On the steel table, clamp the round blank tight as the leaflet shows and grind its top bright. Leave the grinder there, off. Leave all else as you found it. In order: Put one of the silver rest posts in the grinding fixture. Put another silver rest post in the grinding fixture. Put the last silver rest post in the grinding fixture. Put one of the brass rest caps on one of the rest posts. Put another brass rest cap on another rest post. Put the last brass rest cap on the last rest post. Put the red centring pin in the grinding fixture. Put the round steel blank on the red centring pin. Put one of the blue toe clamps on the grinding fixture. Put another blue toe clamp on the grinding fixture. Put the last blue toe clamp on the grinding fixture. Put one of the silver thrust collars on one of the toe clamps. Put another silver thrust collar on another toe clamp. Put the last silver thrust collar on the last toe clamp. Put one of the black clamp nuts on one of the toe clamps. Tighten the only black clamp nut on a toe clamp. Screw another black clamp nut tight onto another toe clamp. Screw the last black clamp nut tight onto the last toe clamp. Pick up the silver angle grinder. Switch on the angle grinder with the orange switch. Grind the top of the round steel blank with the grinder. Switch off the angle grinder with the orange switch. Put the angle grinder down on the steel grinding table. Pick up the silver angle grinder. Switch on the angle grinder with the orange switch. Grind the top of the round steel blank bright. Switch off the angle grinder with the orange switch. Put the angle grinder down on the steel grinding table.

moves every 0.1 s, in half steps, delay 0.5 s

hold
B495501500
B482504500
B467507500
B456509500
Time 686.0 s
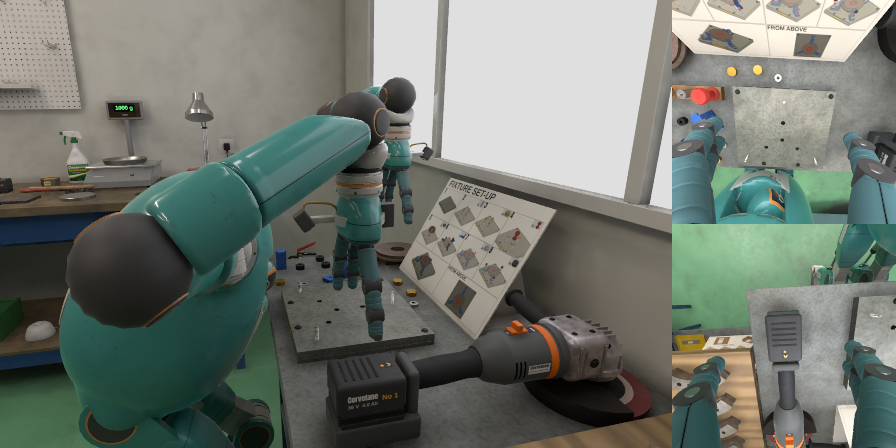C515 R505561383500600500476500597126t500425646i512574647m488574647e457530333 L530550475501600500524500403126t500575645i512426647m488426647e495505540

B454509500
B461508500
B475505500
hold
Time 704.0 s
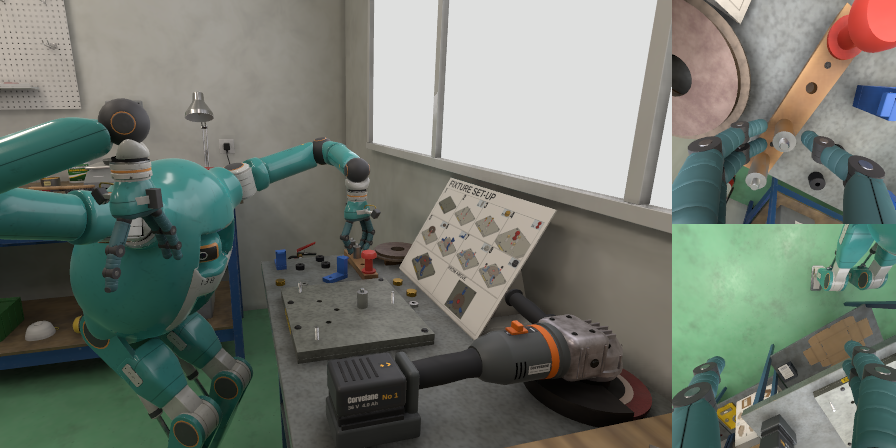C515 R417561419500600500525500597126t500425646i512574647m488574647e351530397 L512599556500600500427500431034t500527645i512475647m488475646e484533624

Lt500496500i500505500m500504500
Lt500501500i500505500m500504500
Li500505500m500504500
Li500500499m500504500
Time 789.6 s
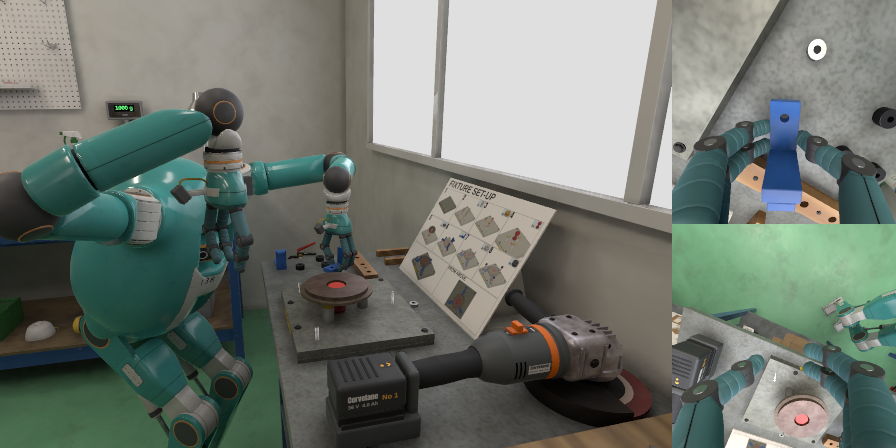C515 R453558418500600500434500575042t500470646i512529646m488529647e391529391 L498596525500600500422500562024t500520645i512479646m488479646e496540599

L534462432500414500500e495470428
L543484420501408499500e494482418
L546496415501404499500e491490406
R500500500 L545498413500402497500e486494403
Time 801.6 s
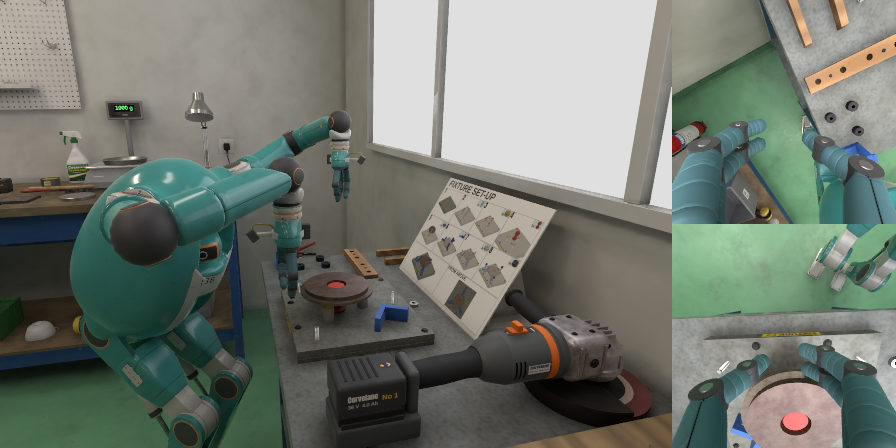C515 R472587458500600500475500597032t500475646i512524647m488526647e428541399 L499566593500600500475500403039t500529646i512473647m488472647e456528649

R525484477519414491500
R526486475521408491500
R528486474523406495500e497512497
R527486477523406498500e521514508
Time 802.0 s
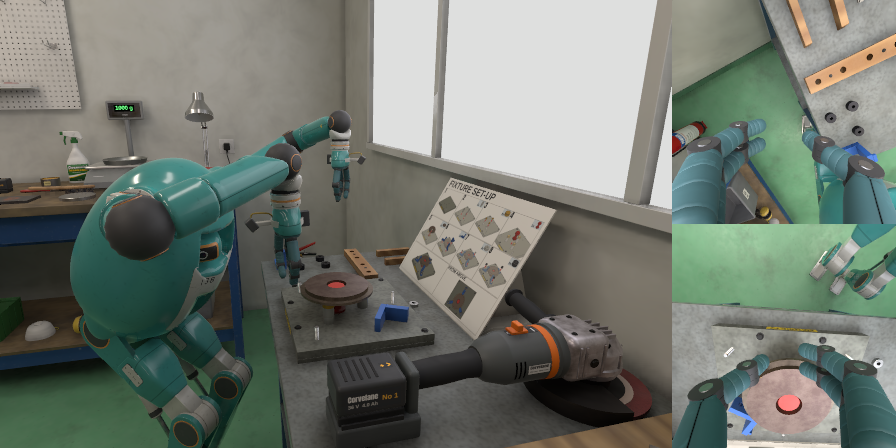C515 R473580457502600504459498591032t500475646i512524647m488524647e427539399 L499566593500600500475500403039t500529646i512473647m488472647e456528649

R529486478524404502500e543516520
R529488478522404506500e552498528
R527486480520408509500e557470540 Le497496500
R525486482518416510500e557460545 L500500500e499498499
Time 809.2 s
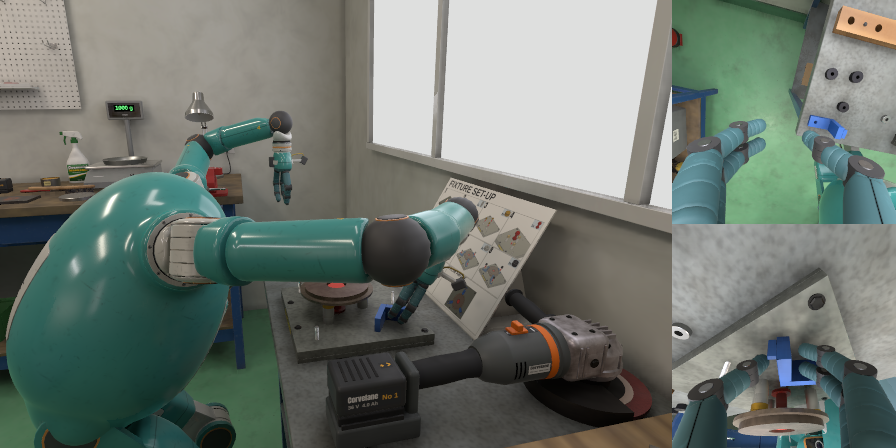C515 R529600455456589512472499404030t500476646i512523647m488523647e517543383 L454566582500600500540500408039t500529646i512473647m488472647e385528599

Rt500505500i500495500m500495500
Rt500505500i500495500m500495500
Rt500501500i500499500m500499500
Rt500510496i500493497m500492497
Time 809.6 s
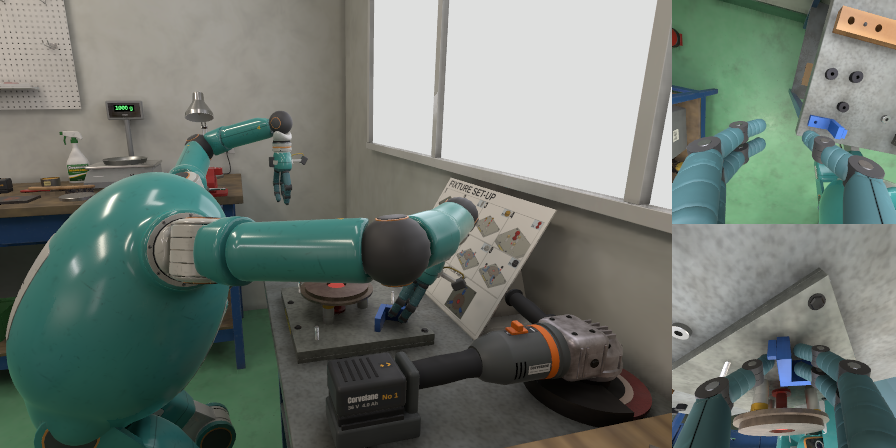C515 R529600455456589512472499404017t500483646i512517647m488517647e517543383 L454566582500600500540500408039t500529646i512473647m488472647e385528599

Rt500519490i500486493m500485493
Rt500525486i500481491m500480490
Rm500481491
Ri500481491m500480491
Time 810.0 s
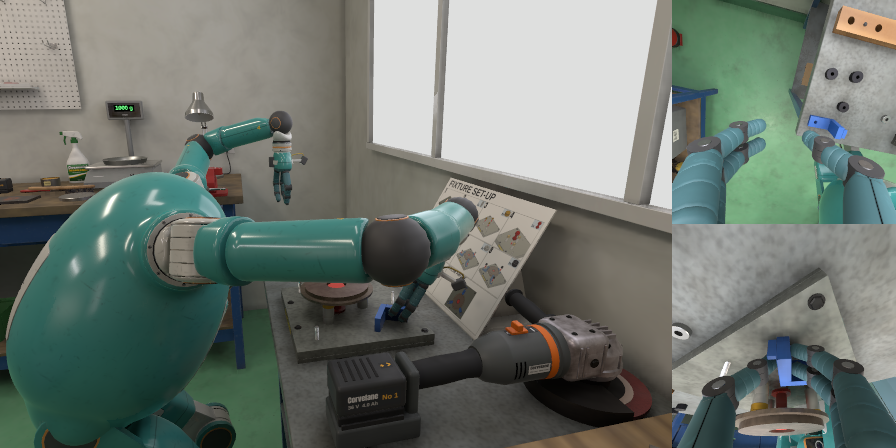C515 R529600455456589512472499404011t500486646i512514647m488514647e517543383 L454566582500600500540500408039t500529646i512473647m488472647e385528599

hold
hold
R500492500
R500484500
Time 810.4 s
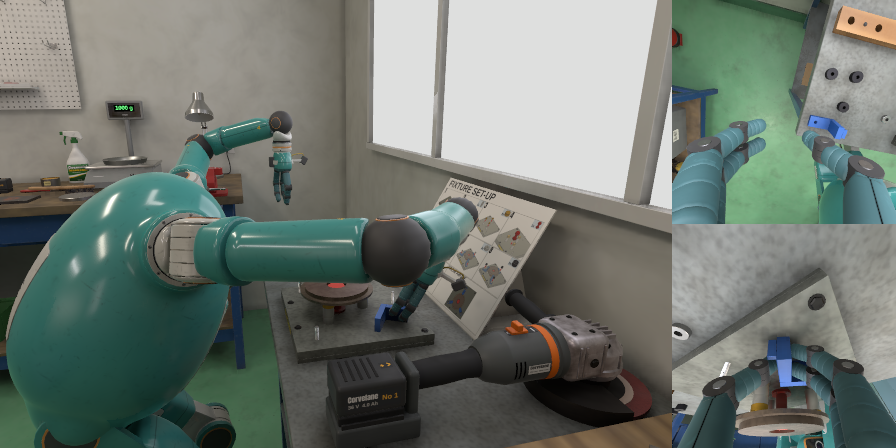C515 R529600455456589512472499404008t500488645i512513646m488513646e517543383 L454566582500600500540500408039t500529646i512473647m488472647e385528599

R500470500
R500460500
R500452500
R500452500
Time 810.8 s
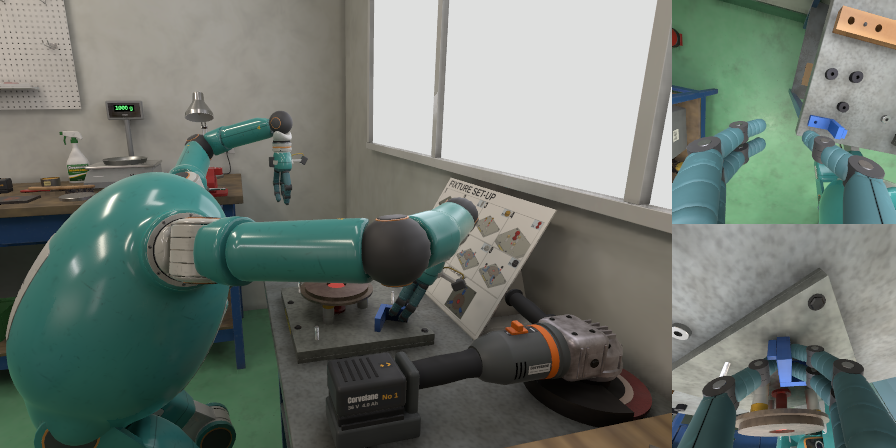C515 R529600455456589512472499404008t500488645i512513646m488513646e517543383 L454566582500600500540500408039t500529646i512473647m488472647e385528599

R497450503500500500500
R494452508499498496500e498476507
R487452527496494487500e501468518
R476452545493492479500
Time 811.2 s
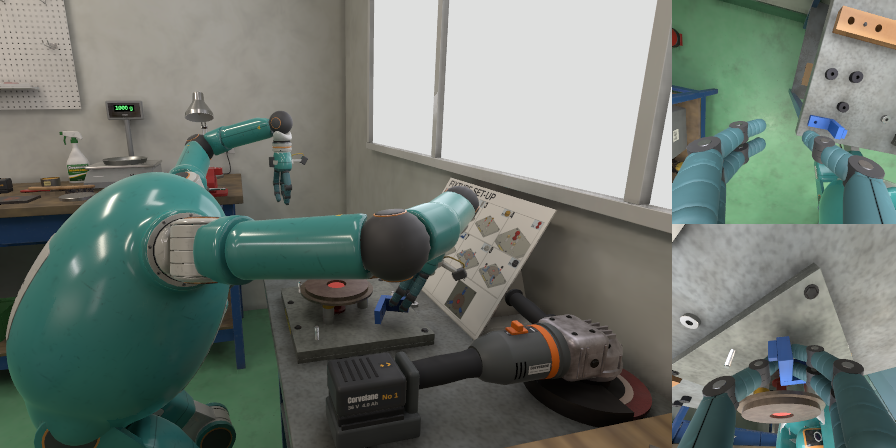C515 R529592454456589512472499404008t500488645i512513646m488513647e517541383 L454566582500600500540500408039t500529646i512473647m488472647e385528599

R466458563492488469500
R460466574492484463500
R456478578494484459500
R454488579495484457500
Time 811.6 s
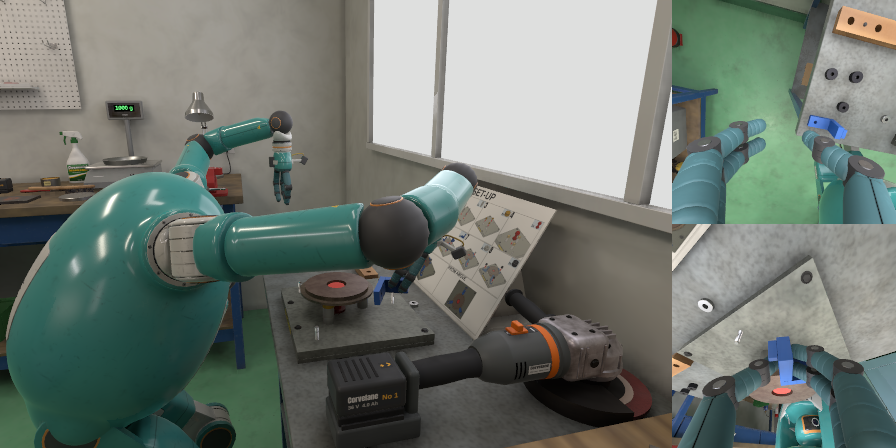C515 R528582457460591511474500403008t500488645i512513646m488513647e517535385 L454566582500600500540500408039t500529646i512473647m488472647e385528599

R455494581495484457500
R454496582495484457500e498460593
R454498582495484457500
R453498581497484456500
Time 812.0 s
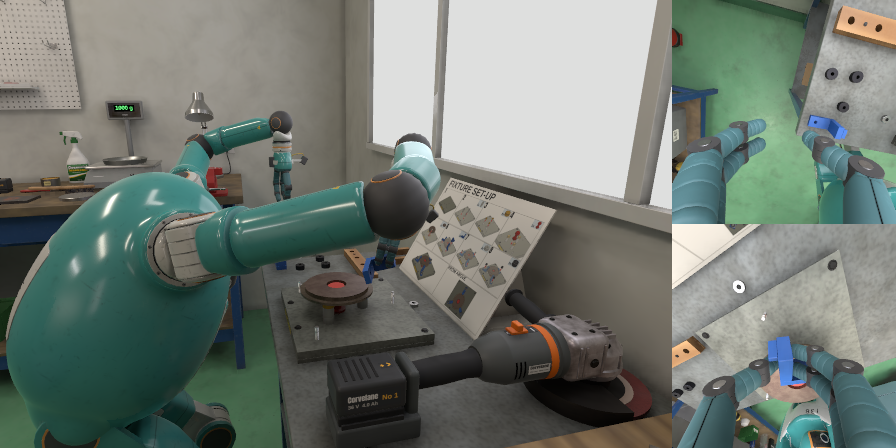C515 R521576470481598503483500401008t500488645i512513646m488513647e518530393 L454566582500600500540500408039t500529646i512473647m488472647e385528599

R453498581500482456500
R454498579503482456500
R454500579504484458500
R453500578505484456500
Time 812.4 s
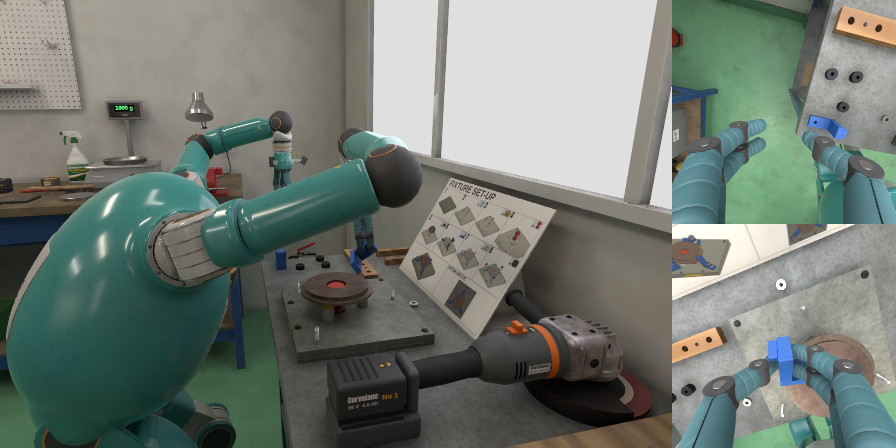C515 R512575487514599500495500400008t500488645i512513646m488513647e519523412 L454566582500600500540500408039t500529646i512473647m488472647e385528599

R457506574504484458500
R461514567504484460500e442492590
R467528556505486468500e448502576
R475542543506488472500
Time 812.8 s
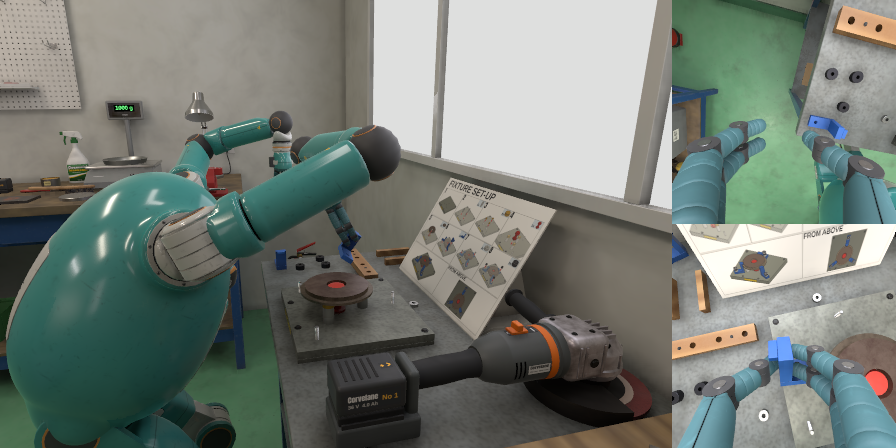C515 R503575505546589504508500400008t500488645i512513646m488513647e514517435 L454566582500600500540500408039t500529646i512473647m488472647e385528599

R481552535506490478500
R482556531505492479500t500522488m500479489
R482556528505492479500
R482552528506490480500
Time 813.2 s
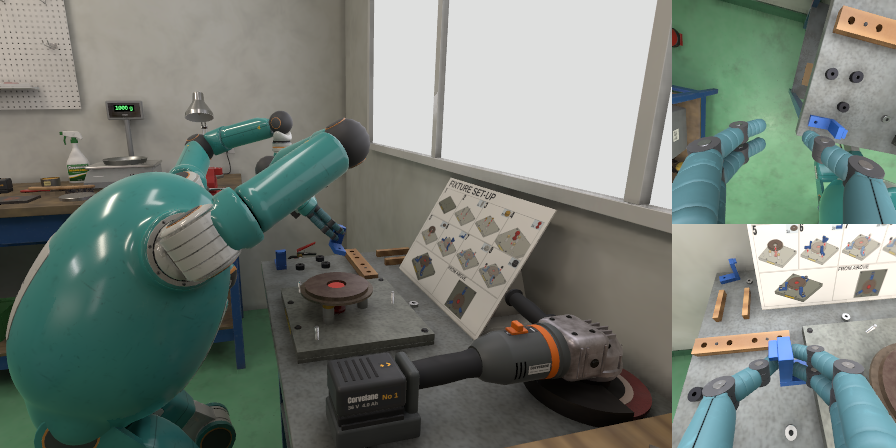C515 R493579522571569514521499402008t500488645i512513646m488513647e500514461 L454566582500600500540500408039t500529646i512473647m488472647e385528599

R487538521505492485500
R493520513503496492500
R497510506502498496500
R499506501
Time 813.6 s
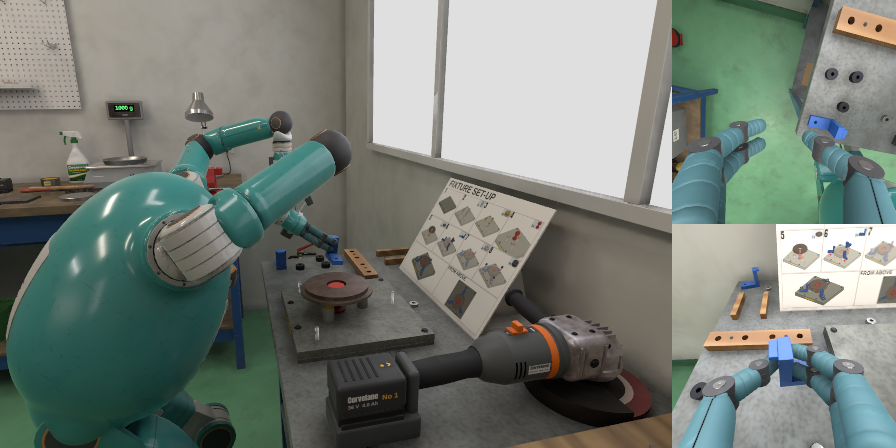C515 R490589529580557521526499404008t500488645i512513646m488513646e494520471 L454566582500600500540500408039t500529646i512473647m488472647e385528599

hold
hold
hold
R500508500499500499500
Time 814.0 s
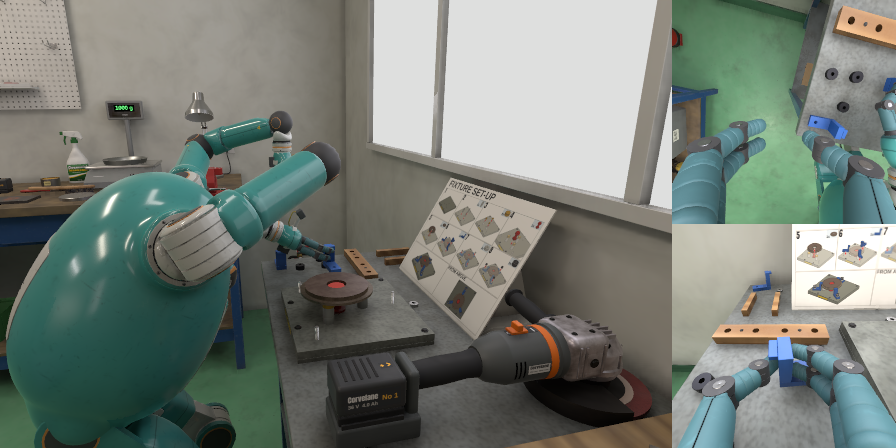C515 R488597533584548527531499405008t500488645i512513646m488513646e488527479 L454566582500600500540500408039t500529646i512473647m488472647e385528599

R500518500496500498500
R499524499e490508510
R499524499496500498500e486502511
R500518500e484496509
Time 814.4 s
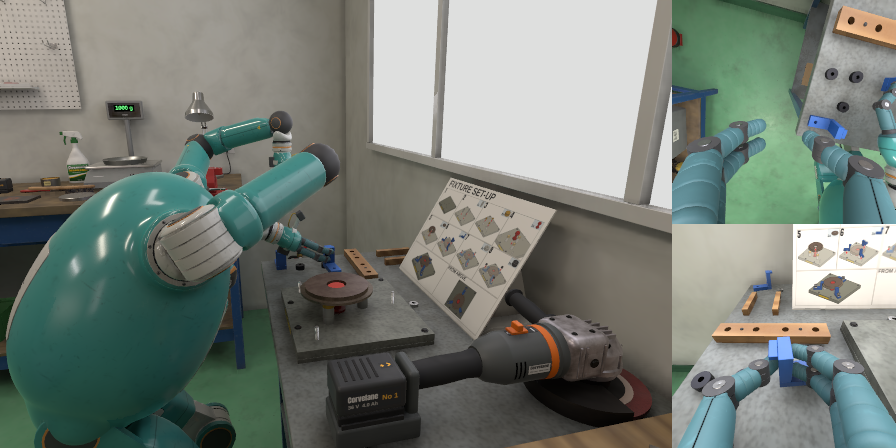C515 R488597533584548527531499405008t500488645i512513646m488513646e488527479 L454566582500600500540500408039t500529646i512473647m488472647e385528599

R500510500e483492508
hold
R500500500
hold
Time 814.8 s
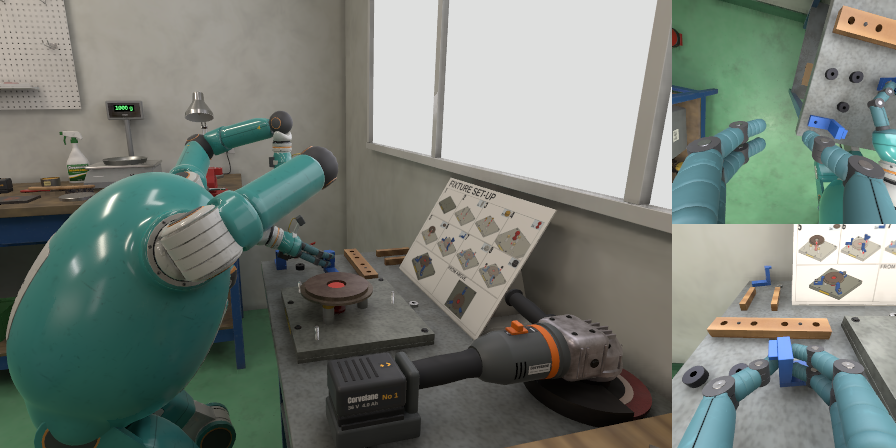C515 R488602533584548525531496405008t500488645i512513646m488513646e486529481 L454566582500600500540500408039t500529646i512473647m488472647e385527599

hold
R500500500t500512495i500490496m500489496
Rt500501500i500499500m500499500
Rt500499500i500501500m500501500
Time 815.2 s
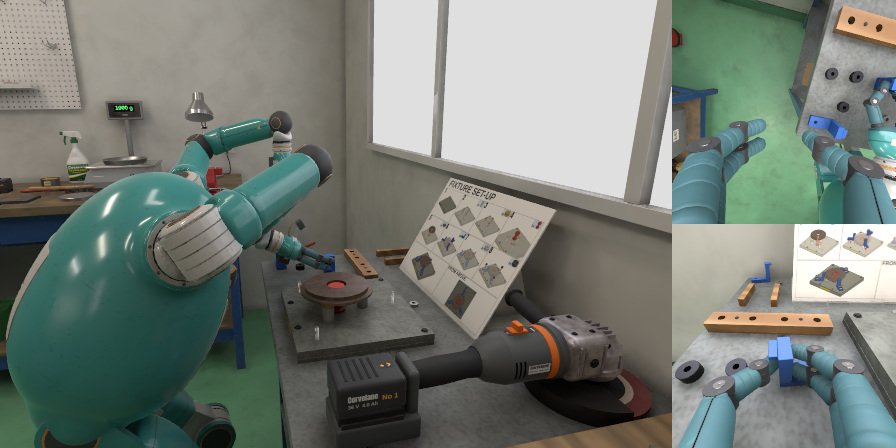C515 R488604533584548525531496405008t500488645i512513646m488513646e484528482 L454566582500600500540500408039t500529646i512473647m488472647e385528599

Rt500498500i500503500m500503500
Rt500497499i500503499m500503499
Rt500492500i500508500m500508500
Rt500489500i500508500m500509500
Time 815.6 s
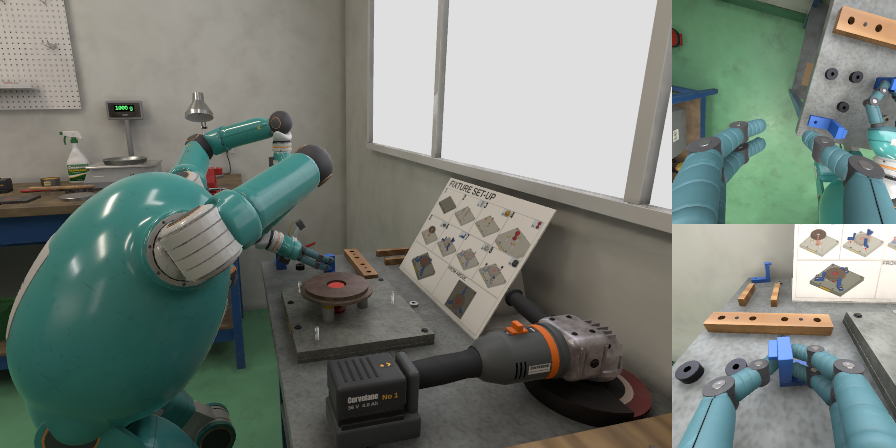C515 R488604533584548525531496405008t500488645i512513646m488513647e484528482 L454566582500600500540500408039t500529646i512473647m488472647e385528599

hold
hold
Rt500499500
R496496498i500501500
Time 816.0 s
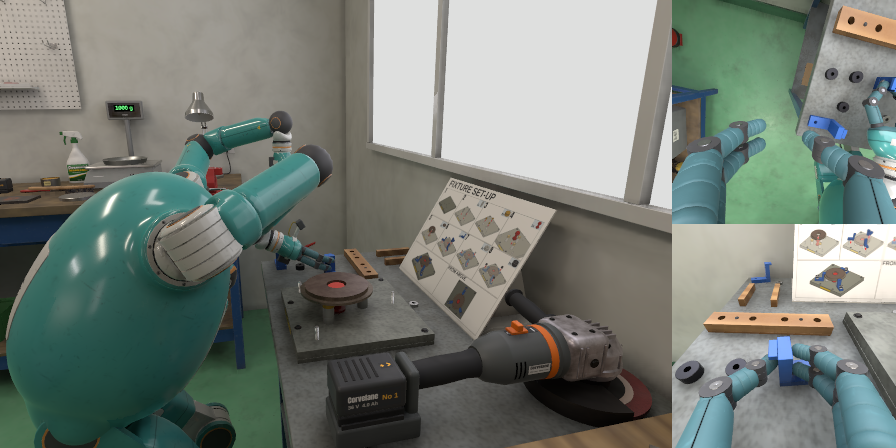C515 R488604533584548525531496405015t500484645i512517646m488516646e484528482 L454566582500600500540500408039t500529646i512473647m488472647e385528599

R492492497
R482484495
R473476492
R466472491
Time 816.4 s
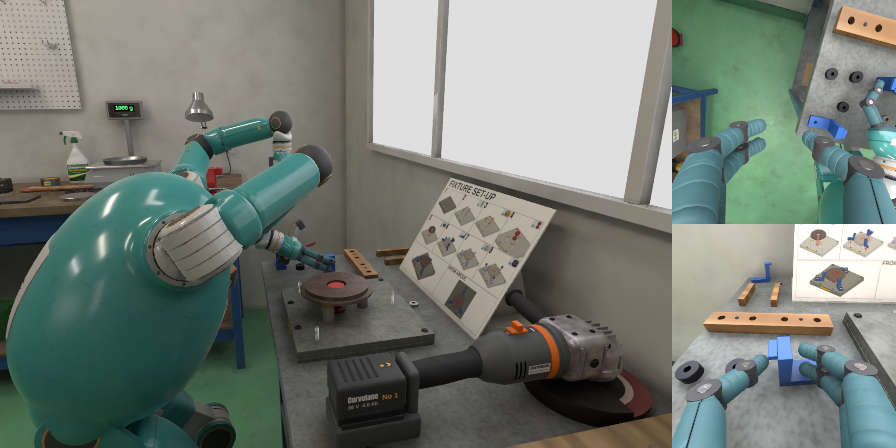C515 R488604533584548525531496405032t500474645i512524646m488524647e484528482 L454566582500600500540500408039t500529646i512473647m488472647e385528599

R466470491
R470474492
R478480494
R487488495
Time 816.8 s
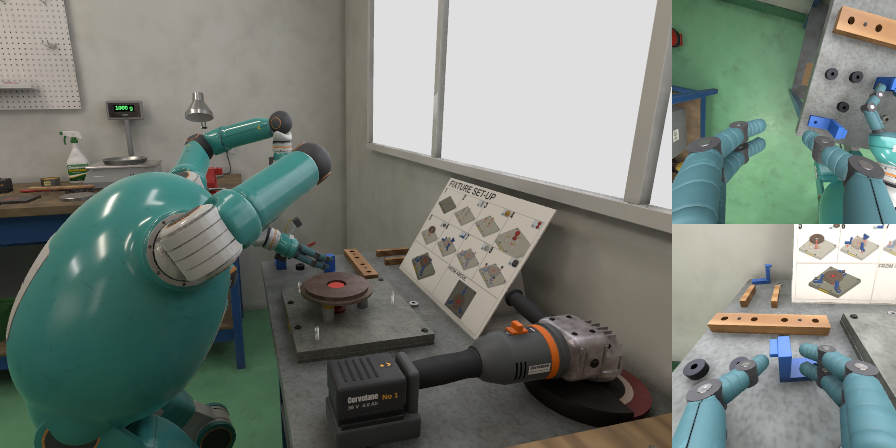C515 R484600532584548525531496405033t500475645i512524646m488525647e483526482 L454566582500600500540500408039t500529646i512473647m488472647e385528599

hold
hold
hold
R500490500
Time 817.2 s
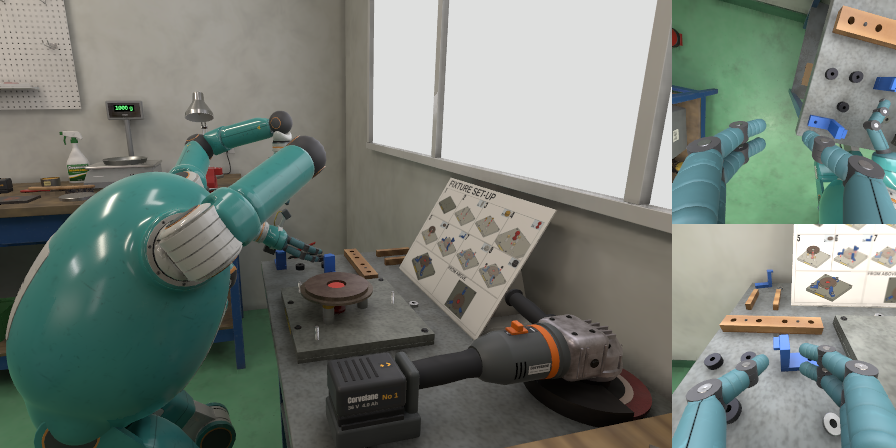C515 R478594530584548525531496405033t500475645i512524646m488525647e480523483 L454566582500600500540500408039t500529646i512473647m488472647e385528599

R500478500501502501500
R500466500501506504500
R503460500498514510500t500497500i500503500m500503500
R511470500498532521500e509488489
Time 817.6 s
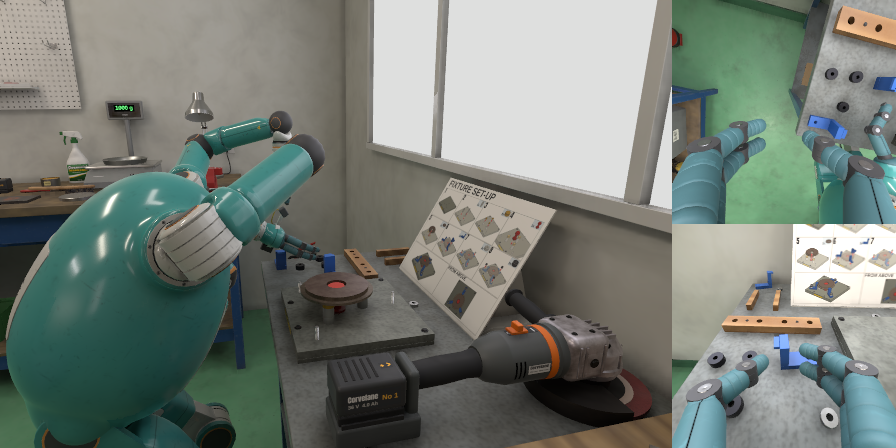C515 R477594530584548525531496405033t500475645i512524646m488525647e480522483 L454566582500600500540500408039t500529646i512473647m488472647e385528599

R518488502500550535500e507490490
R524504502504564548500e519504491
R527510502509574553500e531522490
R530516499516578551500e536518483
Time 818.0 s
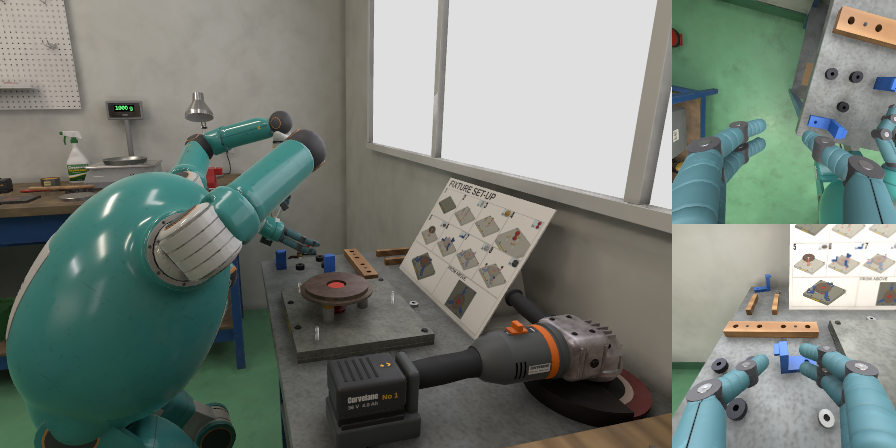C515 R477587529584551521526497403034t500474645i512525646m488525647e481519480 L454566582500600500540500408039t500529646i512473647m488472647e385528599

R531518498523576550500e547520474
R530516497531576545500e563524459
R530520494537576542500e575528445
R530518494540574536500e577526433
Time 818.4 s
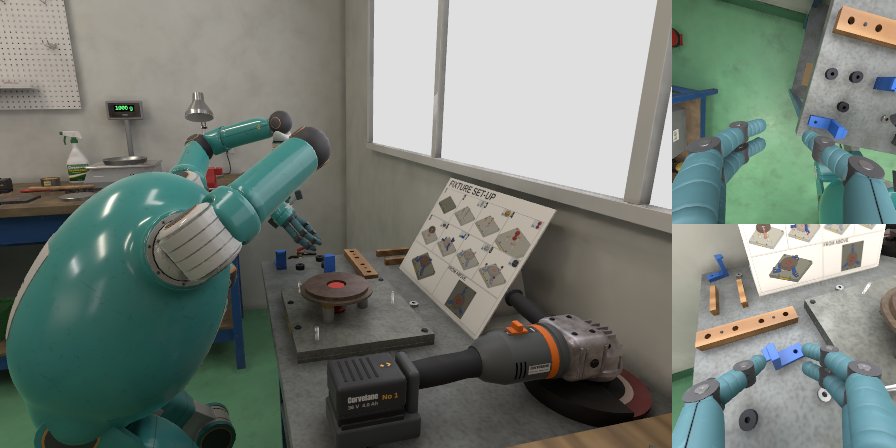C515 R481587529569572491488500401038t500472645i512527646m488527647e483518479 L454566582500600500540500408039t500529646i512473647m488472647e385527599

R527516494539566529500e568520430
R517510495531548521500
R510504496522530512500
R504504499513514505500
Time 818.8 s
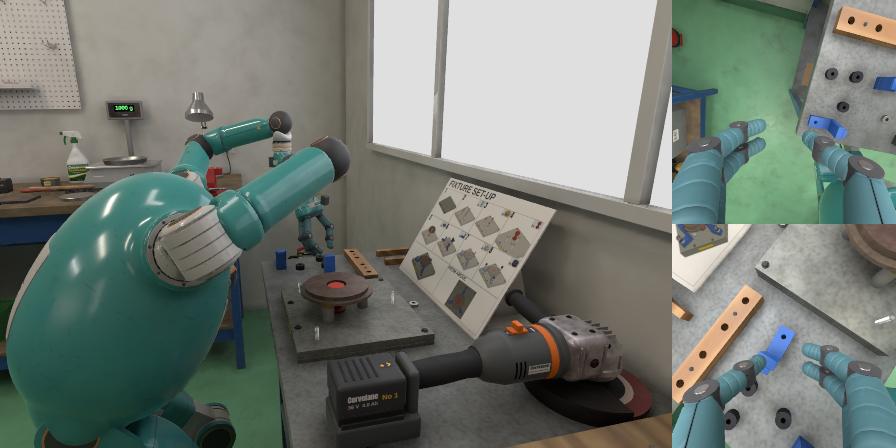C515 R487591528522595480428502430038t500472645i512527646m488527647e498525470 L454566582500600500540499408039t500529646i512473647m488472647e385528599

R501504499504504502500
hold
R500502500
hold
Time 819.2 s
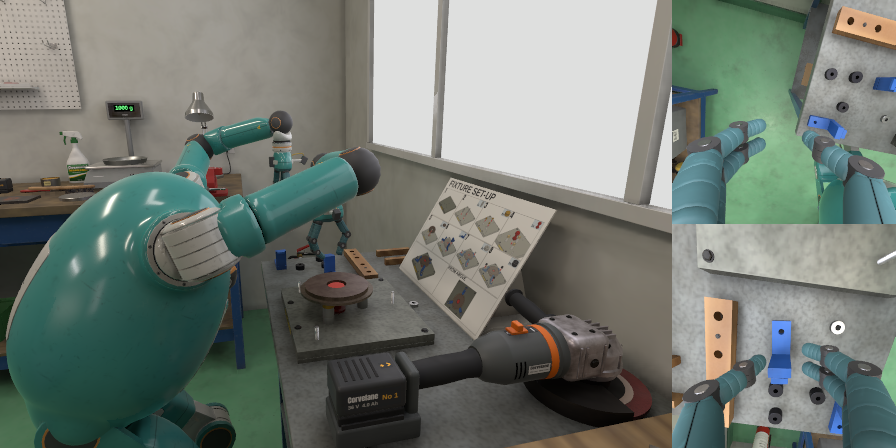C515 R491594528501600498407500463038t500472645i512527646m488527647e509528457 L454566582500600500540499408039t500529646i512473647m488472647e385528599

hold
hold
R501504501
R503512503
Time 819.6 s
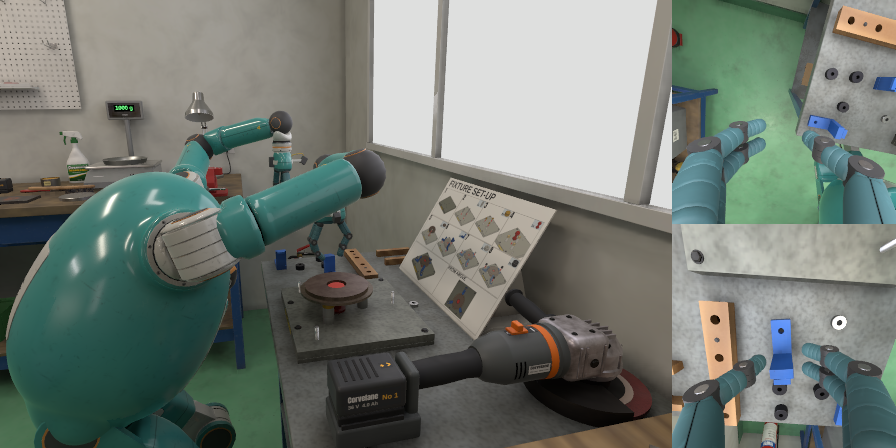C515 R491594528500600500406500465038t500472645i512527646m488527647e510528456 L454566582500600499540500408039t500529646i512473647m488472647e385528599

R501528504
R500544503
R501554501
R500554500
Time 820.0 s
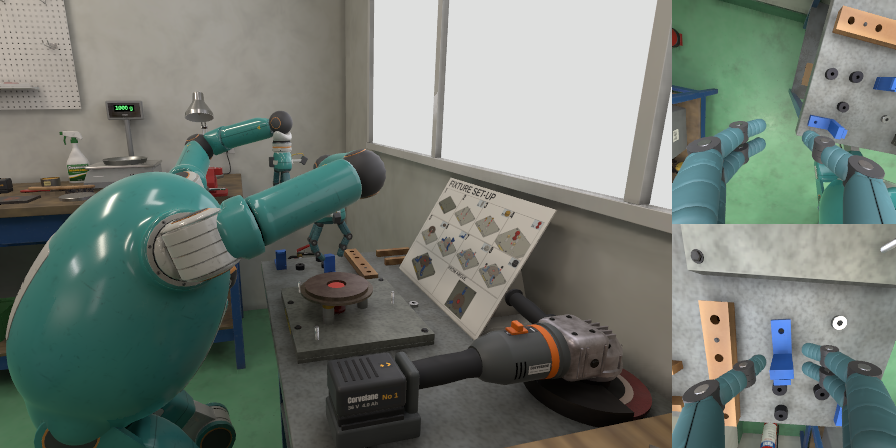C515 R491594528500600500406500465038t500472645i512527646m488528647e510529456 L454566582500600500540500408039t500529646i512473647m488472647e385528599

R500540500
R501522499
R501510499
hold
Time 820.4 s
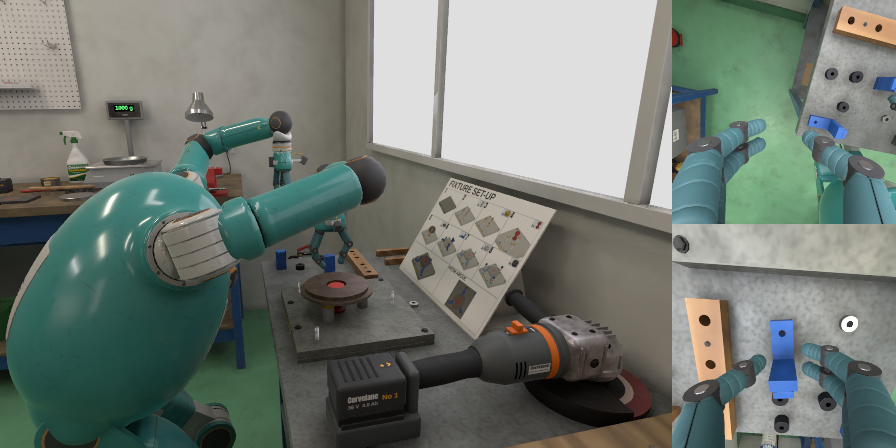C515 R491603528500600500406500465038t500472645i512527646m488527647e511533457 L454566582500600500540500408039t500529646i512473647m488472647e385528599

hold
Rt500504500i500496500m500496500
hold
Rt500504500i500496500
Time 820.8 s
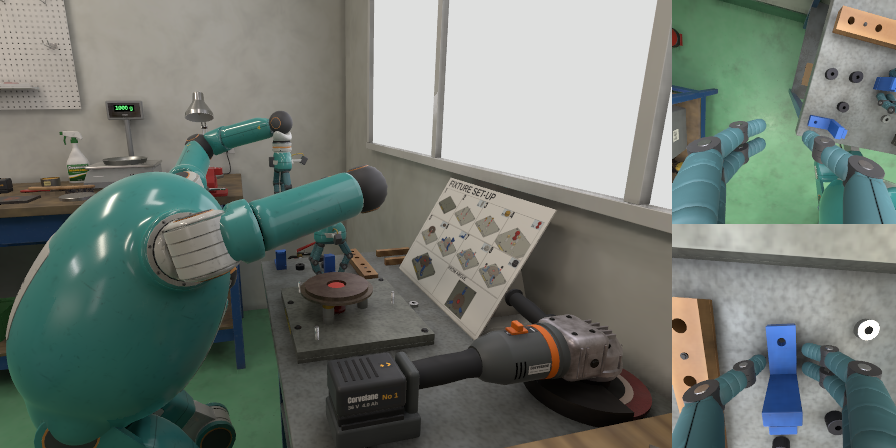C515 R491609528500600500406500465038t500472645i512527646m488527646e511536458 L454566582500600500540500408039t500529646i512473647m488472647e385528599

Rt500501500i500496500m500496500
Rt500499500i500496500m500496500
Ri500496500
Ri500496500m500496500
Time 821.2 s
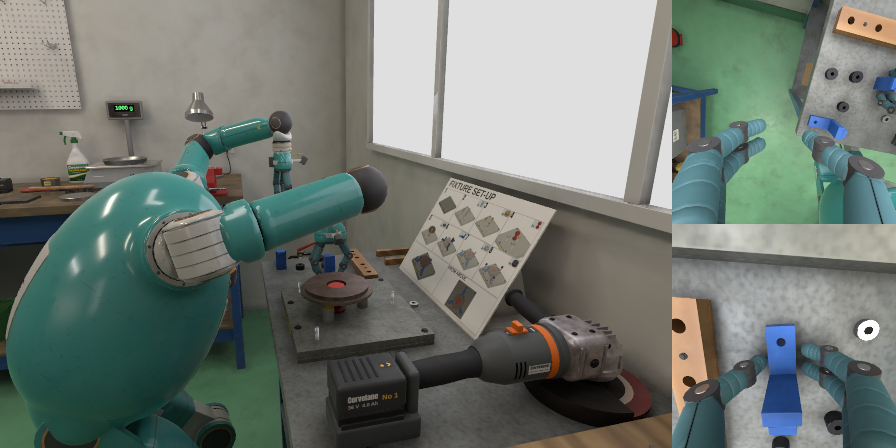C515 R491609528499600500406500465034t500474645i512525646m488526646e511537458 L454566582500600500540500408039t500529646i512473647m488472647e385528599

Ri500496500
Ri500496500m500496500
Ri500501500
Rm500496500
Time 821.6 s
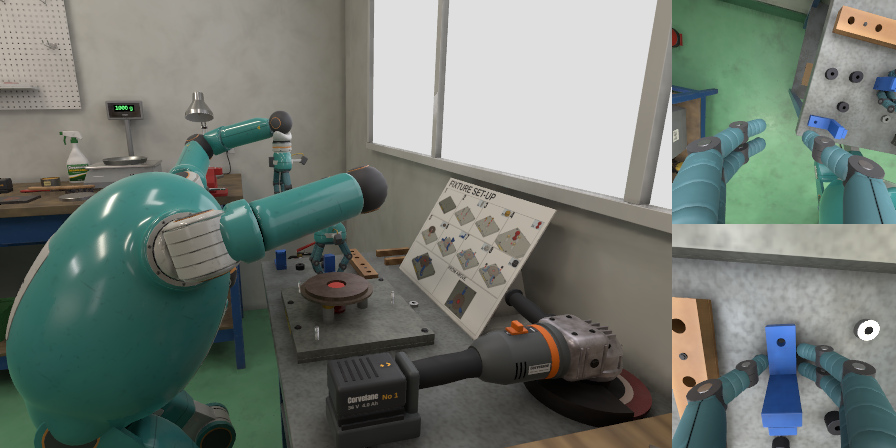C515 R491609528499600500406500465030t500474645i512521646m488523646e511537458 L454566582500600500540500408039t500529646i512473647m488472647e385528599

Rt500505499i500496499m500497499
Rt500515496i500489497m500490497
Rt500524491i500482494m500483494
Rt500524490i500481493m500482493
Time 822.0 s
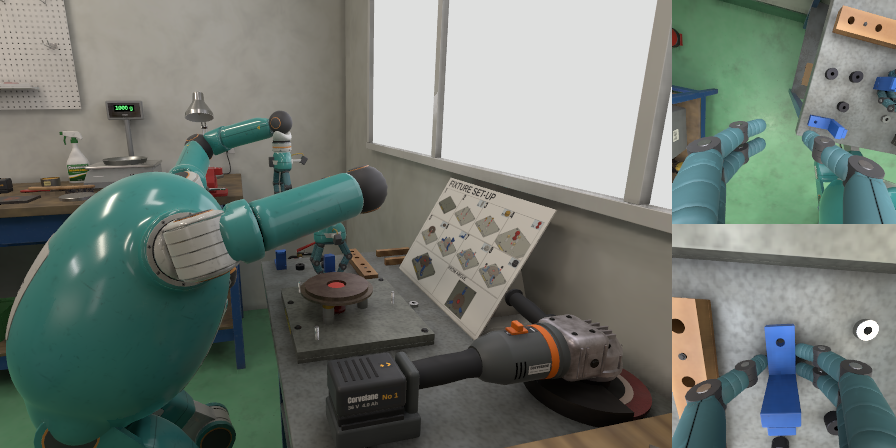C515 R491609528499600500406499465029t500474645i512519646m488520646e511537458 L454566582500600500540500408039t500529646i512473647m488472647e385528599

Rt500524490i500480493m500481493
hold
hold
R503496500
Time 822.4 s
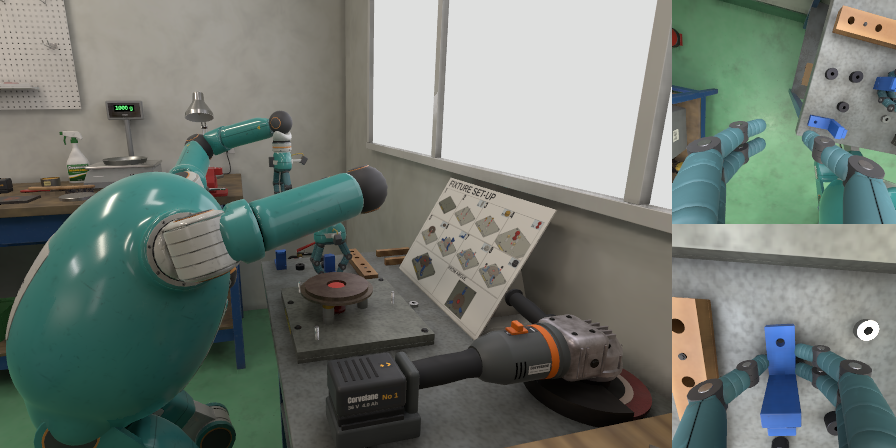C515 R491609528500600500406500465025t500476645i512518646m488518646e511537458 L454566582500600500540500408039t500529646i512473647m488472647e385528599

R503484500
R503462497501496499500
R503440492500490500500
R507418485500482500500
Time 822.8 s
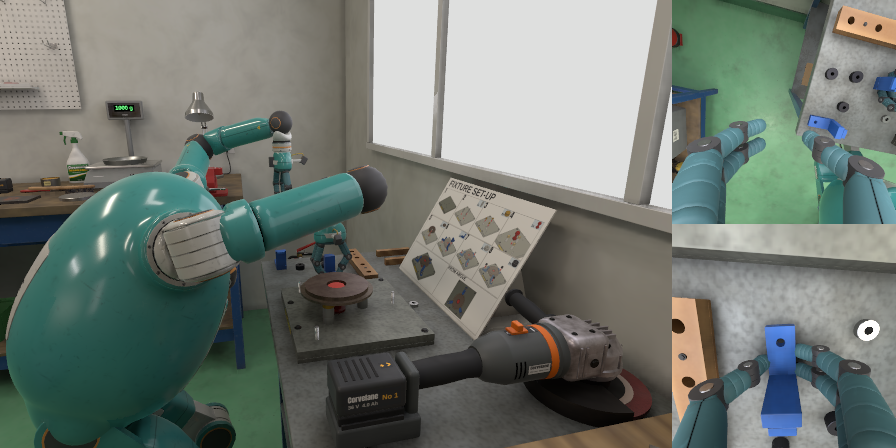C515 R491609528499600500406500465024t500477645i512518646m488518646e511537458 L454566582500600500540500408039t500529646i512473647m488472647e385528599

R512402478500474500500
R516398468500466500500
R521404461499462501500
R528426448499458501500
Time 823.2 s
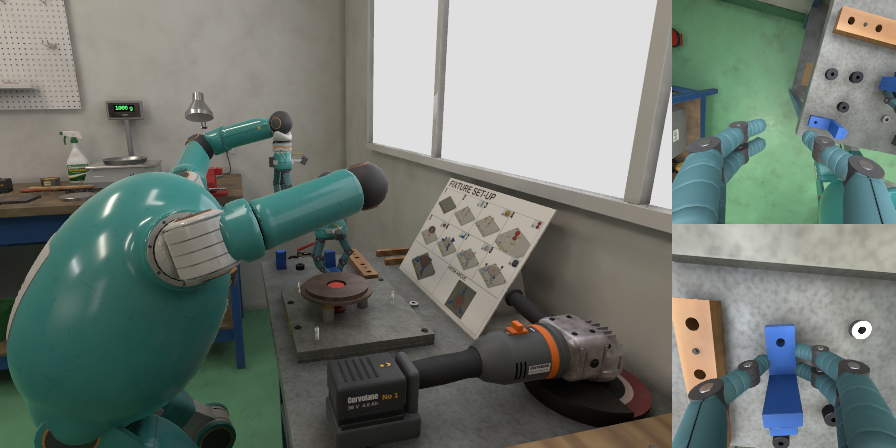C515 R492602527500600500408500461024t500477645i512518646m488518646e511533456 L454566582500600499540500408039t500529646i512473647m488472647e385528599

R539450433499452501500
R546476418499444501500
R553492408499440501500e525504407
R555500404497438500500
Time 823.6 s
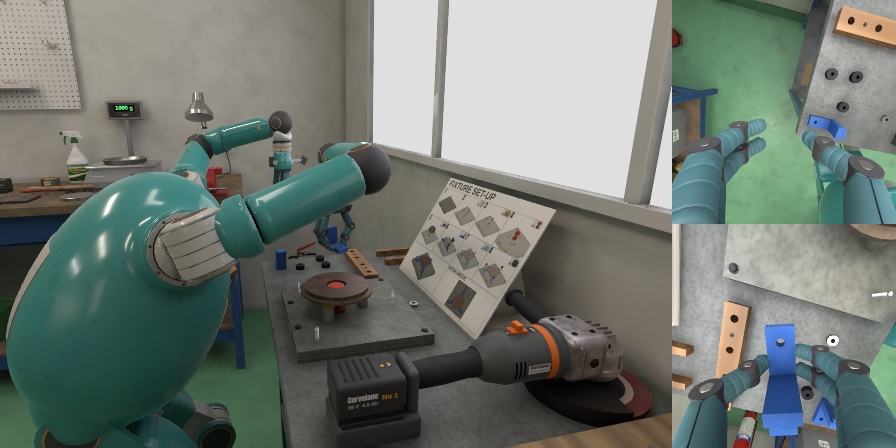C515 R495583522500600500418500443024t500477645i512518646m488518646e512526451 L454566582500600499540499408039t500529646i512473647m488472647e385528599

R553500405499438501500
R550506411499442501500
R547514416497446500500
R539532433497452500500
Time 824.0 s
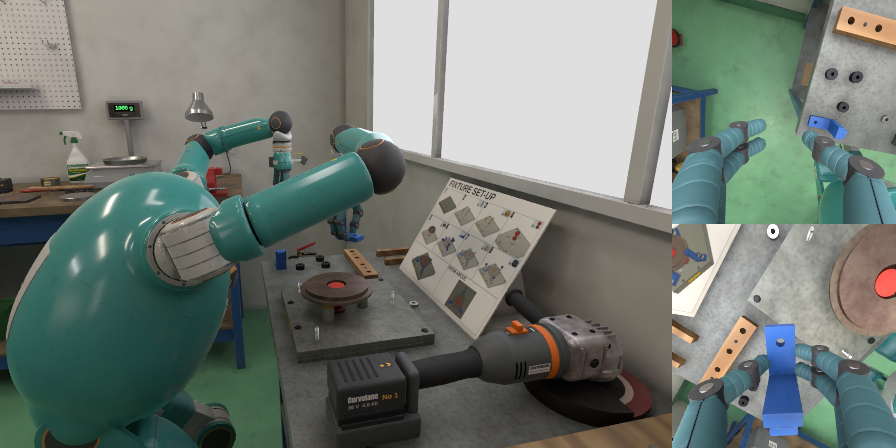C515 R504575507500600500445500416024t500477645i512518646m488518646e517523436 L454566582500600499540499408039t500529646i512473647m488472647e385528599

R530552450499460501500
R522562462500468500500
R518562469500474500500
R512544478500480500500
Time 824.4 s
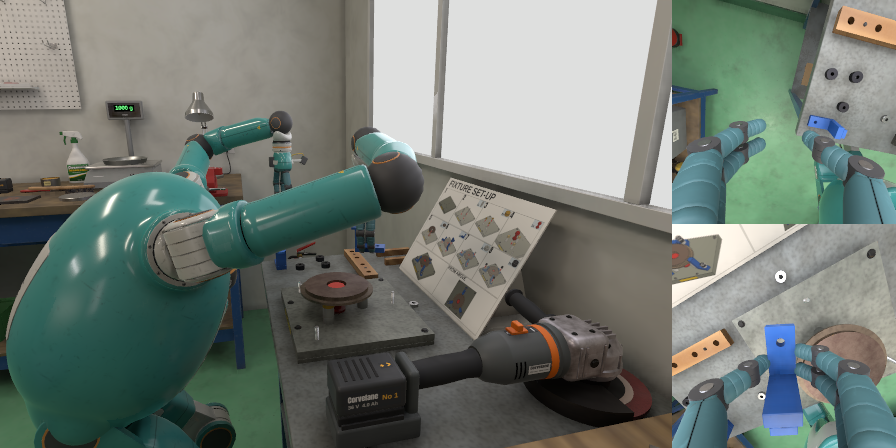C515 R517576484500600500492500400024t500477645i512518646m488518646e521528410 L454566582500600499540499408039t500529646i512473647m488472647e385528599

R509526486500486500500
R504512493
R500506497
hold
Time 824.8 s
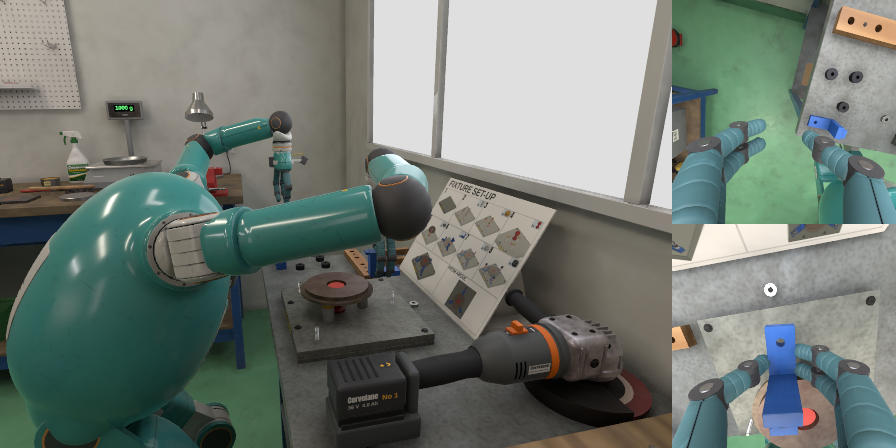C515 R522587476500600500515500401024t500477645i512518646m488518646e521533402 L454566582500600499540499408039t500529646i512473647m488472647e385528599

hold
hold
R499498501499500501500
R497498500
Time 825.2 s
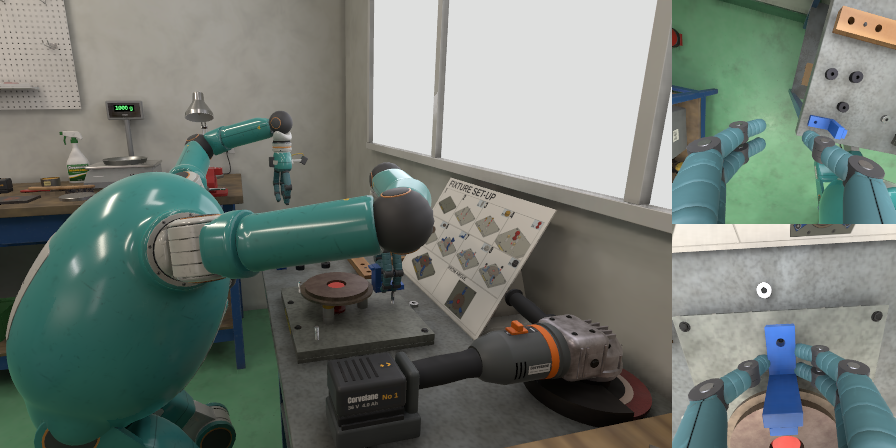C515 R524593473500600500524500403024t500477645i512518646m488518646e521537398 L454566582500600500540500408039t500529646i512473647m488472647e385528599

R494500500499500501500
R494502500500500503500
R497508500
R499512499e500502500
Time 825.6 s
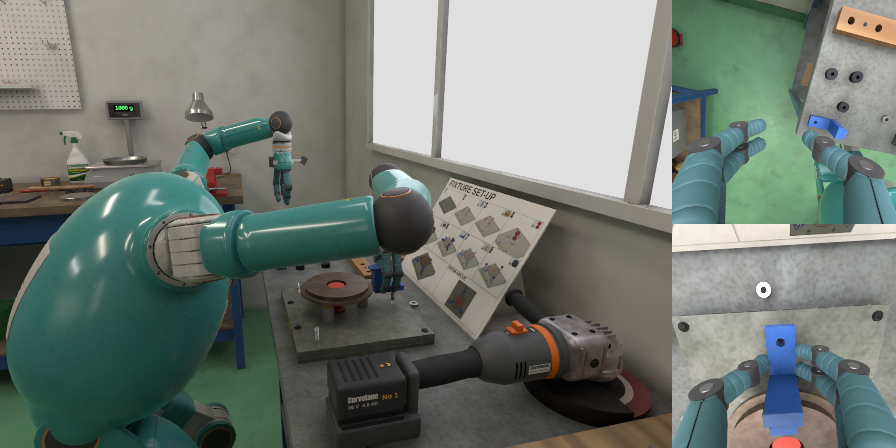C515 R523593473500600500524500403024t500477645i512518646m488518646e521537399 L454566582500600500540500408039t500529646i512473647m488472647e385528599

R499518499
R500520500
R500524500i500480491m500481492
R500526500
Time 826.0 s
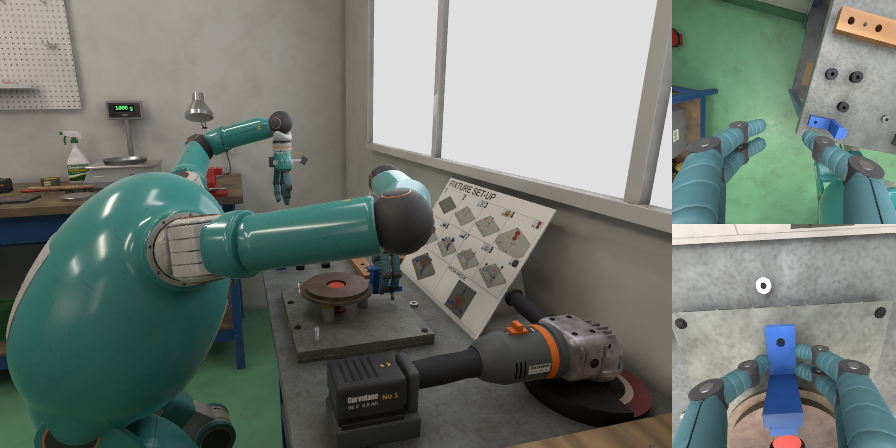C515 R522595473498600499524500403024t500477645i512518646m488518646e521538399 L454566582500600500540500408039t500529646i512473647m488472647e385528599

R500522500
R499516501
R499508501
hold
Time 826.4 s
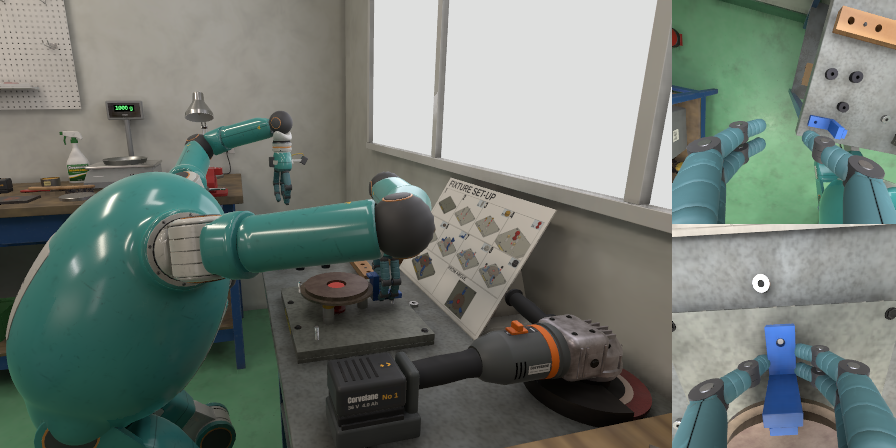C515 R522599473498600499524500403024t500477645i512518646m488518646e522540399 L454566582500600500540500408039t500529646i512473647m488472647e385528599

hold
R500508500t500512496i500489496m500490496
Rt500499500i500499500m500499500
Rt500498500i500501500m500501500
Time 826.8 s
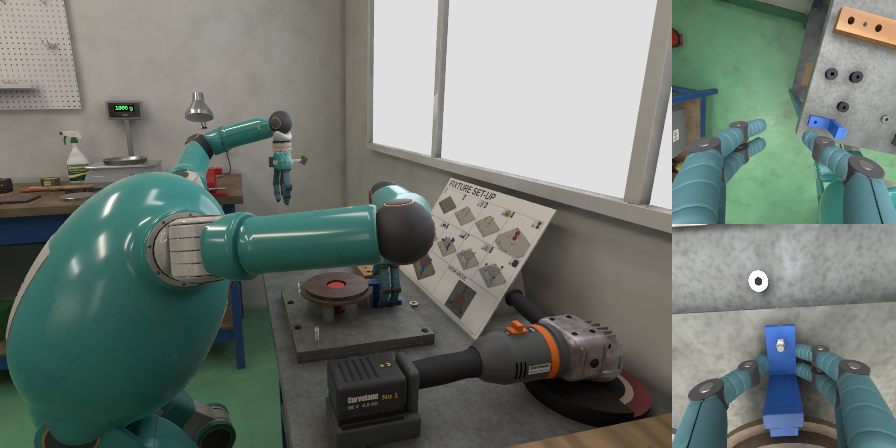C515 R522602473498600500524500403024t500477645i512518646m488518646e522541399 L454566582500600500540500408039t500529646i512473647m488472647e385528599

Rt500497500i500503500m500502500
Rt500497500i500504500m500504500
Rt500496500i500504500m500504500
Ri500504501
